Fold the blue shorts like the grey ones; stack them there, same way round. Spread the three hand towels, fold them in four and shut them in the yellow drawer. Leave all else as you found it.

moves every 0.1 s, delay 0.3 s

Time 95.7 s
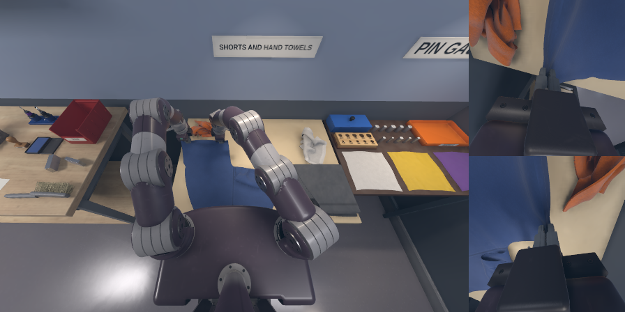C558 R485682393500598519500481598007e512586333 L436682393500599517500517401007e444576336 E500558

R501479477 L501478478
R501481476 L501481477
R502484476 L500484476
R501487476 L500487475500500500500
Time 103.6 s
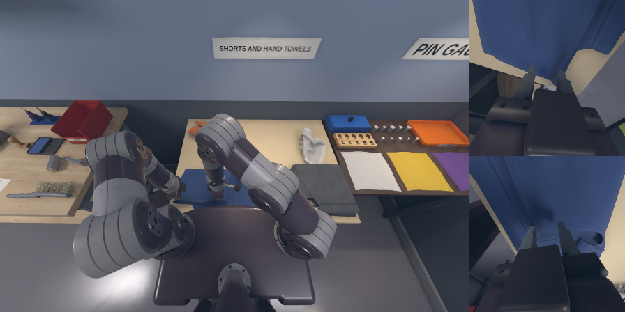C558 R486691318500600504500496600046e495567307 L436691318500600509512509401045e442568297 E500558

R530482531 L512479538500494499500
R527487526 L511485532500495499500
R520493518 L508491522500497499500
R516495512 L506494515500498500500
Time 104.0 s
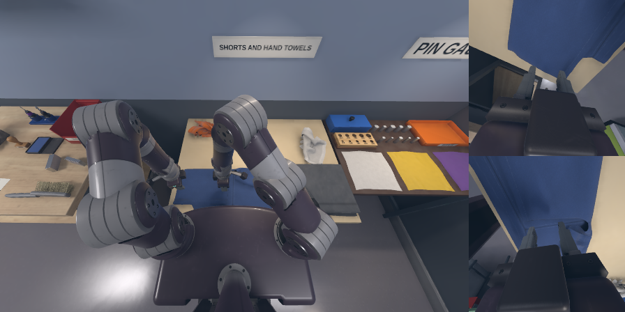C558 R493680327499600500500500600046e506556310 L438678328499600510524509404045e443554306 E500558

R515495510 L506494514500498500500
R515496511e516502498 L507494515501498499500
R516496513 L508495516501498499500e505498508
R521496512 L510496516500498500500e508500505
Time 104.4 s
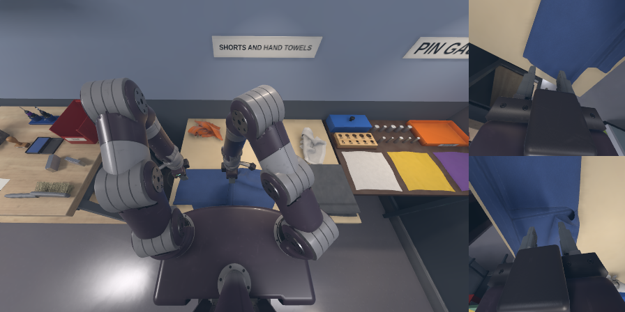C558 R501676334499600500500500600046e515553314 L442675337499600509529509405045e445550316 E500558

R525496513 L512494519500498500500
R528499512 L517497518499499500500
R532499513 L527497517499502500500
R535500512 L536498515498505500500
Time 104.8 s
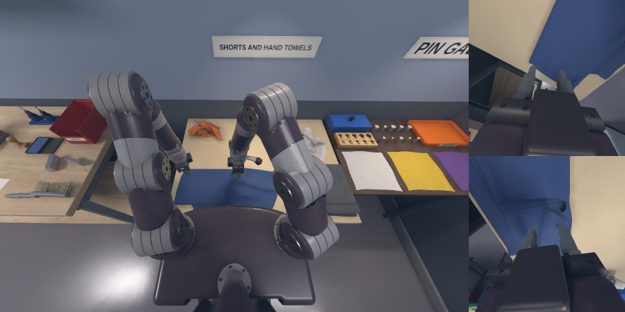C558 R508675339499600500500500600046e521553315 L445673344500600508532508405045e447548320 E500558

R537499511 L544499513498506500500
R538499509 L550499510497505500500
R537499507 L553499506497505500500
R537500504 L554499503498506499500
